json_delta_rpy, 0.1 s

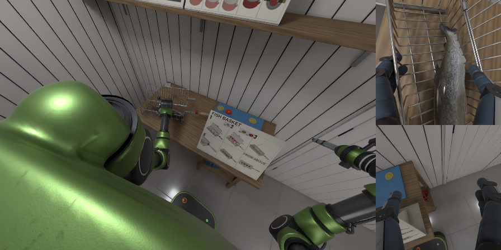R 625 -320 1242, 66 -11 -74, -17 -99 0, 126, tips 0 -75 146, 12 74 147, -12 74 147. L 519 630 969, -4 57 -82, 99 16 6, 113, tips 0 64 147, 12 -69 146, -12 -63 147. Base. Camera 89 44 1733, 46 35 -82, 60 -80 0

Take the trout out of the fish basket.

{"left": {"position": {"x": 0.7, "y": 0.1, "z": -0.2}, "grip": 1.00, "thumb": {"thumb_x": 0.0, "thumb_y": 1.0, "thumb_z": -0.4}}}
